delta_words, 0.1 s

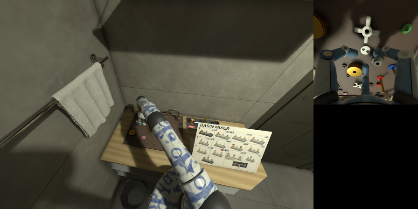R -111 791 575, 0 100 -1, 70 1 72, 39, tips 0 -28 133, 24 14 133, -24 14 133. Base. Camera 835, 0 71 71, 100 0 0

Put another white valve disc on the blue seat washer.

R down 2 open 1t500500500i500500500m499500500 B500500500
